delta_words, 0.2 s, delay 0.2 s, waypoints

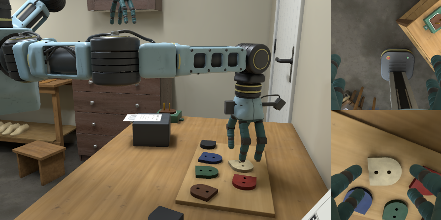R 191 276 670, 0 100 0, 11 0 -99, 60, tips 19 -38 131, 19 38 131, -19 38 131, -19 -39 131. L -179 -50 1290, 0 100 0, 57 0 -82, 112, tips 19 66 131, 19 -66 131, -19 -66 131, -19 66 131. Base. Camera 335, 0 25 97, 100 0 0

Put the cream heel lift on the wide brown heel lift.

R down 25 away 5 close 4t500501500i500498500m500498500r500502500 L right 0 tipaway 0 B500500500
